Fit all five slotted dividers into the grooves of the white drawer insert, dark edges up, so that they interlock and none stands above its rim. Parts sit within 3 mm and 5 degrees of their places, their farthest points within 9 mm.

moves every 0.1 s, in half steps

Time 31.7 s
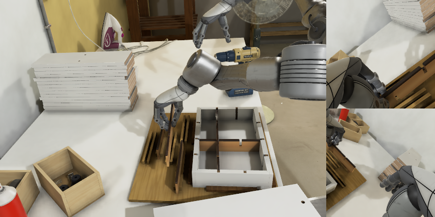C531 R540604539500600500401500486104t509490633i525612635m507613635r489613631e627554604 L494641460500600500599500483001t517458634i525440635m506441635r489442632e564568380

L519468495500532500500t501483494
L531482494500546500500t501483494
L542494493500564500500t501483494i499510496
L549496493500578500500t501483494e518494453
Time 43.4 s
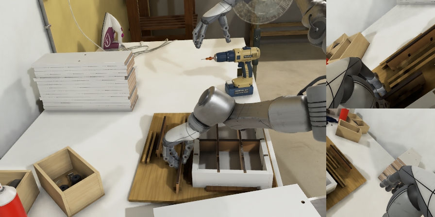C531 R540604538500600500401500486104t509490633i525612635m507613635r489613631e627554604 L499658434500600500599500486002t517460634i525442635m506441635r489442632e570576359

L501496498t502482493
L503484500t502483494i498510497m500504498
L503468500t501484494r500504498
L503454500t501484494i498510496e506464505
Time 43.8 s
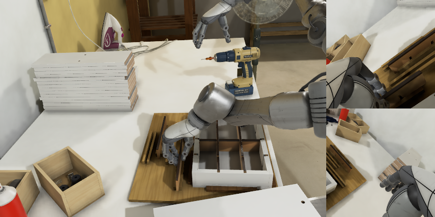C531 R540604538500600500401500486104t509490633i525612635m507613635r489613631e627554604 L499655434500600500599500486001t517459634i525442636m506442635r489443631e570574359

L503448497t501483494
L503440497t501483494r500502499
L504438498t501483494
L508446499500508500500t501483494
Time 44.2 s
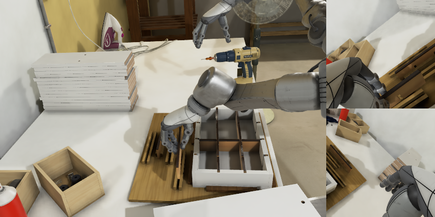C531 R540604538500600500401500486104t509490633i525612635m507613635r489613631e627554604 L499643434500600500599500486001t517459634i525442636m506442635r488443631e573566359

L517458498500518500500t501484494
L529474495500534500500t501484494
L542486493500548500500t501484494m500503499e528484466
L554494490500564500500t501483494e533482459
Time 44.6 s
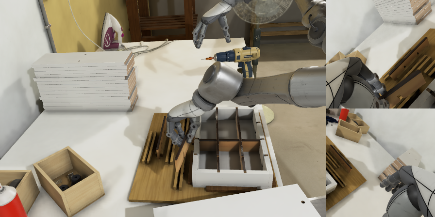C531 R540604538500600500401500486104t509490633i525612635m507613635r489613631e627554604 L506639433500600500592500460001t517459634i525442636m507442635r488443631e577561354

L566496491500576500500t501484494e534476464
L570498490500580500500t501484494e534472471
L569500491501580498500t501484494
L566498491501580498500t501484494
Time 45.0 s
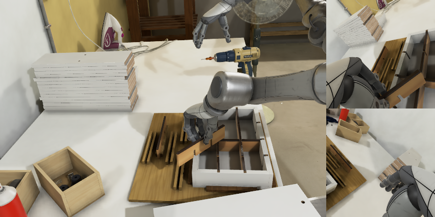C531 R540604538500600500401500486104t509490633i525612635m507613635r489613631e627554604 L519639432500600499557500418001t517459634i525442636m507442635r488443631e584556347

L570500492501582498500t501484494
L572502491501582498500t500484494
L569504491500580497500t500484494
L560508492500570497500t500484494
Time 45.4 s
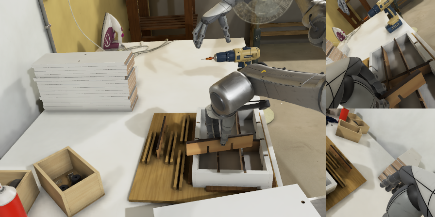C531 R540604538500600500401500486104t509490633i525612635m507613635r489613631e627554604 L532639430499600500505500400001t517459634i525442636m507442635r488443631e586565341

L551512495500558497500t500484494e486542499
L535512498500540497500t500484494e487528503
L522508498500524497500t500484494e491516505
L513504497500512497500t500484494
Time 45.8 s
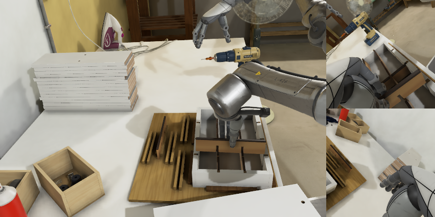C531 R540604538500600500401500486104t509490633i525612635m507613635r489613631e627554604 L538641430499600500480500402001t517459634i525442636m507442635r488443631e584571340

Lt500484494
Lt500484494
Lt500484494
Lt500484494
Lt500484494
Lt500484494
L500500500501498498500t500484494
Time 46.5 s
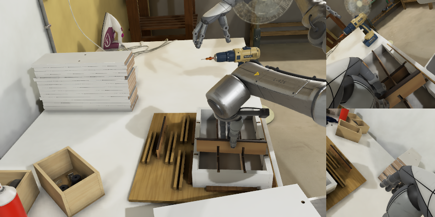C531 R540604538500600500401500486104t509490633i525612635m507613635r489613631e627555604 L539642430500600500479500402001t517459634i525442636m507442635r488443631e584571341

L499502502501496496500t500484494
L500504500500496497500t500484494
L503508500501496498500t500484494
L503510500t499484494
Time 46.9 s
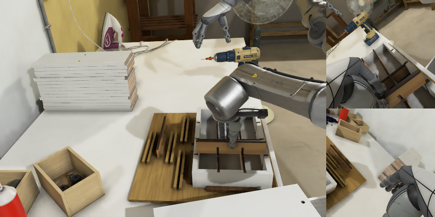C531 R540604538500600500401500486104t509490633i525612635m507613635r489613631e627555604 L538643430503600500481501402001t517459634i525442636m507442635r488443631e583572341

L501512498t499484494
L501510498t499484494
L503508500t499484494
L504504498t499484494
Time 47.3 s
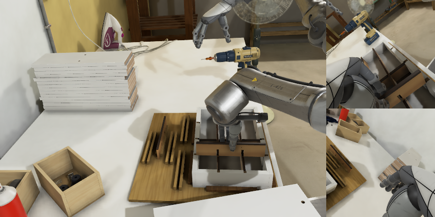C531 R540604538500600500401500486104t509490633i525612635m507613635r489613631e627555604 L538645431503600501482501402001t517459634i525442636m507442635r488443631e583574341

L507506498t499484494
L508508496t499484494
L508512496t499484494
L507510498t499484494
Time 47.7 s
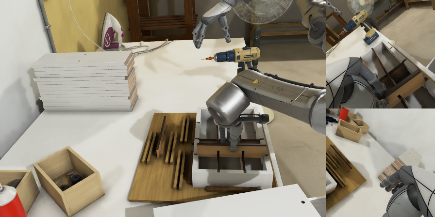C531 R540604538500600500401500486104t509490633i525612635m507613635r489613631e627555604 L539646430502600501482501402001t517459634i525442636m507442635r488443631e583574340

Lt499484494
L507504498t499483494
Lt499483494
Lt499483494
L504506498t501473489i497515494m499506497r500503499
L501508498t502465483i496520491m499508496r500505498
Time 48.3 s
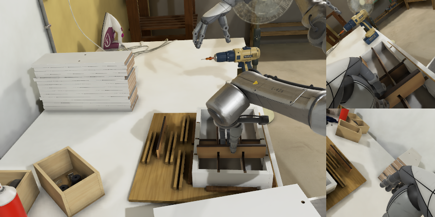C531 R540604538500600500401500486104t509490633i525612635m507613635r489613631e627555604 L539647430502600501482501402001t517459634i525442636m506442635r488443631e583574340

L503514497t502465482i496520490m499509495
L503520497t502465482i496521490
L504526498t502465482
L504528498t502465482e493508505
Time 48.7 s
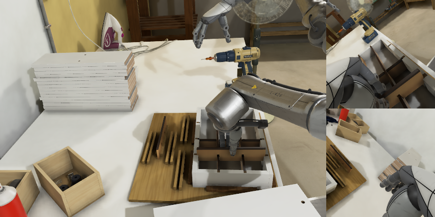C531 R540604538500600500401500486104t509490633i525612635m507613635r489613631e627555604 L539650430503600501482501402000t517458634i524442636m506442635r488443631e582577340

L504528498t502465482e493508505
L504528498t502465482
L504528498t501465482
L504524498t501465482r501505498
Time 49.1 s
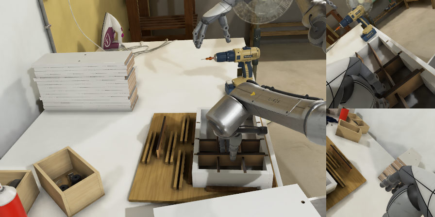C531 R540604538500600500401500486104t509490633i525612635m507613635r489613631e627555604 L539655430503600501482501402000t517458634i524442636m506442635r488443631e582578341

L504518498t501465482
Lt501465482
Lt501465483
Lt501465483
Lt500467484
L501504498t500483494i498510496m500504498r500502499
L501500498t500500499i500499500m500500501r500499500
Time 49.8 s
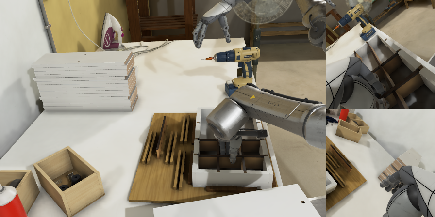C531 R540604538500600500401500486104t509490633i525612635m507613635r489613631e627555604 L539656430502600501482501402001t517459634i524442636m506442635r489443631e581579341

Lt500501500m500499500
Lr500499500
L504494498i500499500m500499499r500499500
L504486498t500500499m500498500r500498500
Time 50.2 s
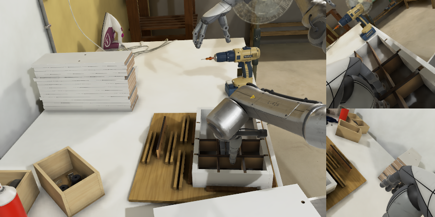C531 R540604538500600500401500486104t509490633i525612635m507613635r489613631e627555604 L539656430503600501482501402005t517461634i524440636m506441634r489441631e581579341

L503472500t500502500i500497500m500497500r500497500
L503456500499500502500t500502500i500498500m500498500
L499448502499496504500t500501500
L493452505499492504500i500498499r500498500e505468504
